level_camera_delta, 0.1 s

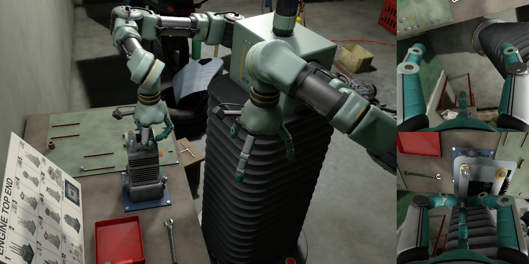R -114 738 853, 0 100 0, 22 0 98, 20, tips 0 -18 133, 15 9 132, -16 9 132. L 146 585 639, 0 100 0, -51 0 86, 142, tips 0 82 147, 71 -41 147, -71 -41 147. Base. Camera 971, 2 63 77, 100 -3 0

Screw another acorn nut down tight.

R500503500500468500500t500500500i500500500m501500500 L500500500 B500500500
